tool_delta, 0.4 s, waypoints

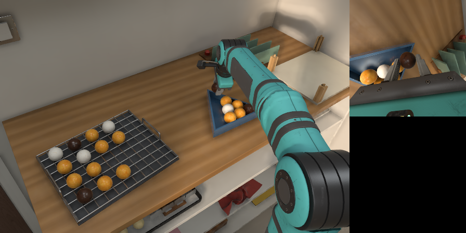R 179 690 898, -5 91 41, -11 -41 90, 42. Camera 781, 1 69 73, 100 -2 0

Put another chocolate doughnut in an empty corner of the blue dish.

R498500504500500500499
